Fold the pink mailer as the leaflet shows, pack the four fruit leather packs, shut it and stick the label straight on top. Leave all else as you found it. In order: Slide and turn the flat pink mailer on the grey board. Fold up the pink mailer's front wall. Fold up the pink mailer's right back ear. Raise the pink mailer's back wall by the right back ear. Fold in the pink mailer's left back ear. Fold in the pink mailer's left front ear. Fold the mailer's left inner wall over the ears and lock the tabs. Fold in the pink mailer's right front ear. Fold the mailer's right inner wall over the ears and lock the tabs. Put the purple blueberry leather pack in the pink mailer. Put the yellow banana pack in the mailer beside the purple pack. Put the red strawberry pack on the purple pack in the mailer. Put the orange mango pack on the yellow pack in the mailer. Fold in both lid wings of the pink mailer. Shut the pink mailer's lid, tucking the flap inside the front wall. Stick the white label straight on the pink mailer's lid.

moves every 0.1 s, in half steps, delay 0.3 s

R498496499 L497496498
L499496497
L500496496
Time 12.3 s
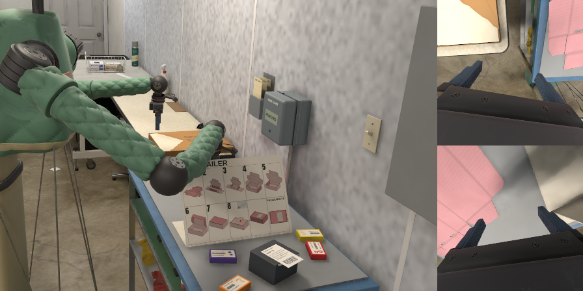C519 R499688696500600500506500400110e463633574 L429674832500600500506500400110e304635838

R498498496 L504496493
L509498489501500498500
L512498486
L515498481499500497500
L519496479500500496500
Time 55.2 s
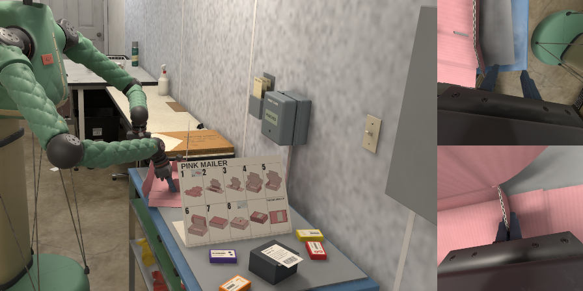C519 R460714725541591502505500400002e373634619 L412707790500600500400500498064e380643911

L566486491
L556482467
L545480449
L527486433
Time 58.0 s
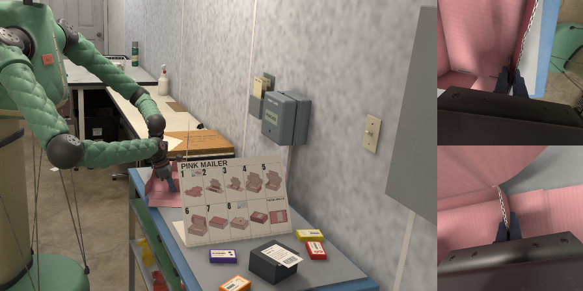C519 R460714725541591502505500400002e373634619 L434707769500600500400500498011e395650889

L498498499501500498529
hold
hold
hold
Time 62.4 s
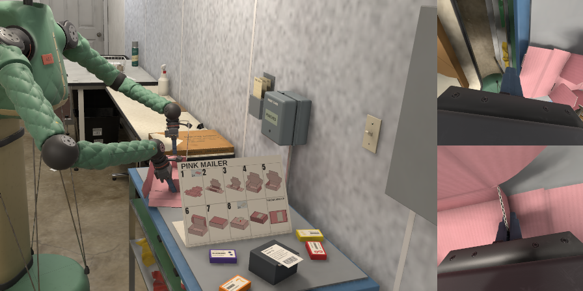C519 R460714725541591510506509401002e370634617 L453708823511594469502469405000e357639928

L501482477495500496500
L502466486489498495500
L505452483484496491500
R498512501500498500500 L508442475483494486500
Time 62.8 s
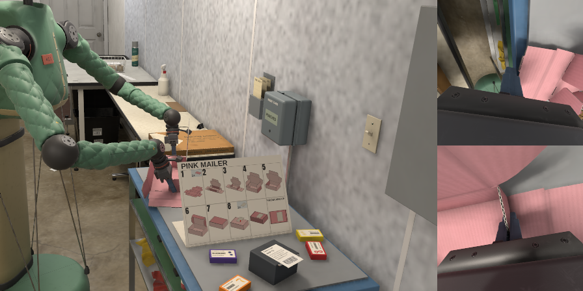C519 R460714725541591510506509401002e370634617 L453714817511593465502465406000e357644925

R498512501491498501500 L509436463486492485500
R496512501483498501500 L512436455488492484500
R496512501487498500500 L514440448492494485500
R496512499 L509446442496494486500
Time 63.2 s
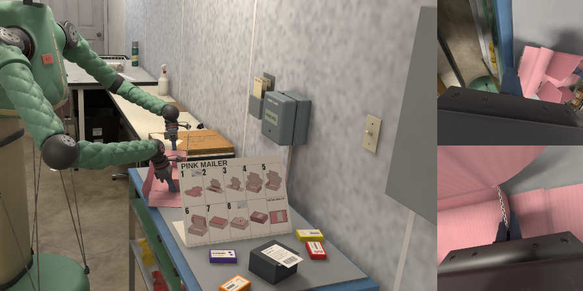C519 R460714725541591509505507400002e371634618 L454703814520588456502455411000e355642927

L507462437498490485500
L505478435499490483500
L503490457499494489500
hold
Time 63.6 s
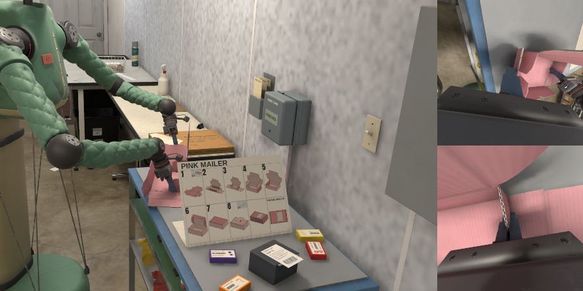C519 R460714725541591502505500400003e373634619 L457691802532583453502450413000e357648922

L499498498
hold
hold
hold
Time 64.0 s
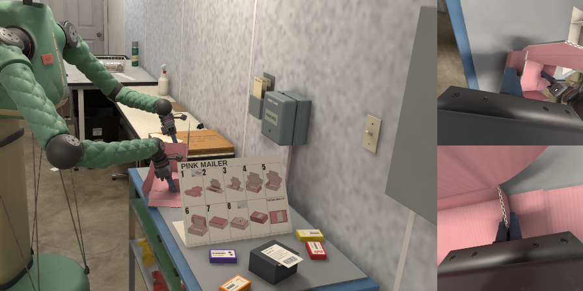C519 R460714725541591502505500400003e373634619 L458690795538580454502450413000e357652918

L500518487504496493540
L501534477508494488540
L498530464507494485540
L498516453502494486540
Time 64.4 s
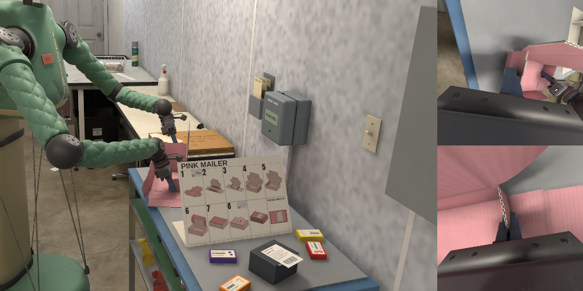C519 R460714725541591502505500400003e373634619 L458690795539580455502450413000e357654917

L497512447502494488526e503544451
L499510449501494490500
L498512458507496490500
L496518472517496493500
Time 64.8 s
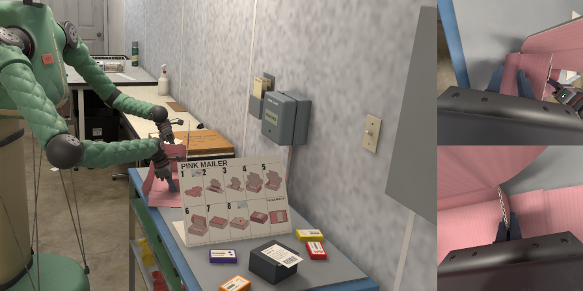C519 R460714725541591502505500400003e373634619 L458696787549577460501453412043e355663908

L497526482525498493500
L498524493529498494500
L498522499520498498500
L499516502
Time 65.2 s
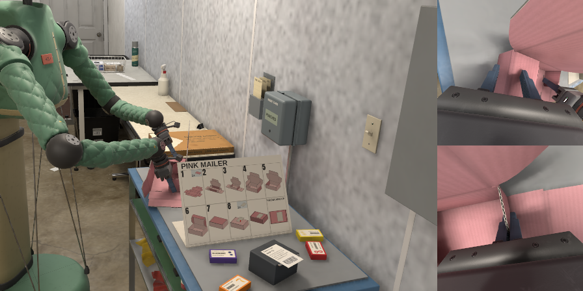C519 R460714725541591502505500400003e373634619 L458698781556576467501460408044e356668900

L499516504506500502500
hold
hold
hold
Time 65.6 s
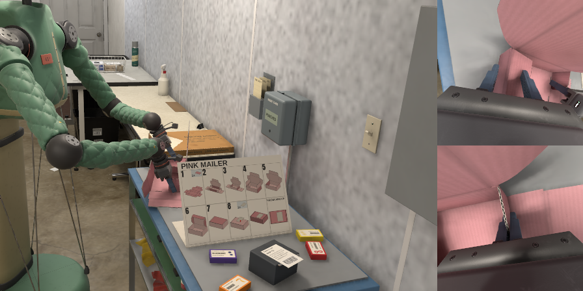C519 R460714725541591502505500400002e373634620 L458699780559577475501468405046e357670898

hold
R494504498499502502540
R489492496499506502540
R474458496499504502540e500484485
